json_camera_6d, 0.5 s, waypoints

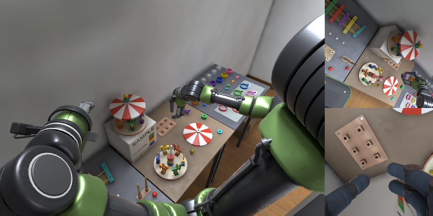R 60 25 1065, -21 66 72, 40 73 -55, 21, tips 0 -20 145, 12 19 147, -12 19 147. L -175 64 447, -20 20 96, 16 -96 23, 126, tips 0 75 145, 12 -74 147, -12 -74 147. Base. Camera 934, 0 -72 -70
{"right": {"position": [0.060, 0.025, 1.065], "rotation": [0.890, -0.174, 0.422, 0.403, 0.733, -0.548], "gripper": 0.021, "thumb": [0.000, -0.020, 0.145], "index": [0.012, 0.019, 0.147], "middle": [-0.012, 0.019, 0.147]}, "left": {"position": [-0.175, 0.064, 0.447], "rotation": [-0.966, -0.201, -0.163, 0.160, -0.959, 0.234], "gripper": 0.126, "thumb": [0.000, 0.075, 0.145], "index": [0.012, -0.074, 0.147], "middle": [-0.012, -0.074, 0.147]}, "base": [0.000, 0.000, 0.000]}

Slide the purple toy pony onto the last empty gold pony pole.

{"right": {"position": [0.133, -0.013, 1.200], "rotation": [0.868, 0.419, 0.266, -0.156, 0.740, -0.655], "gripper": 0.021, "thumb": [0.000, -0.019, 0.145], "index": [0.012, 0.018, 0.147], "middle": [-0.012, 0.019, 0.147]}, "left": {"position": [-0.175, 0.064, 0.447], "rotation": [-0.966, -0.202, -0.163, 0.161, -0.959, 0.235], "gripper": 0.126, "thumb": [0.000, 0.075, 0.145], "index": [0.012, -0.074, 0.147], "middle": [-0.012, -0.074, 0.147]}, "base": [0.000, 0.000, 0.000]}
